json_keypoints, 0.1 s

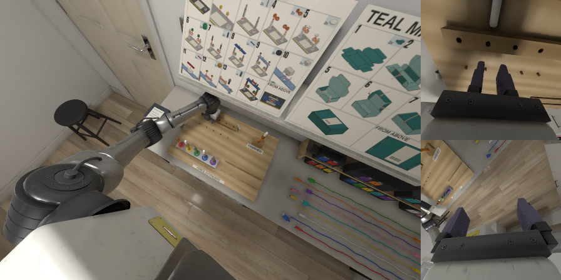R 300 -330 596, 0 0 -100, -39 -92 0, 94. L 542 284 77, -1 0 -100, 8 -100 0, 27. Base. Head 37 69. Camera 205 34 813, 29 22 -93, 60 -80 0
{"right": {"points": [299.6, -329.4, 715.6, 321.9, -277.4, 595.4, 277.2, -382.3, 595.8]}, "left": {"points": [542.9, 284.9, 197.4, 543.6, 261.2, 77.5, 539.8, 307.6, 77.3]}, "base": [0.0, 0.0, 0.000], "head": [0.645, 1.201]}

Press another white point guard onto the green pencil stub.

{"right": {"points": [299.7, -329.7, 715.9, 322.0, -277.6, 595.7, 277.2, -382.4, 596.0]}, "left": {"points": [585.9, 294.7, 185.4, 587.8, 272.0, 65.3, 584.1, 318.3, 65.5]}, "base": [0.0, 0.1, 0.000]}
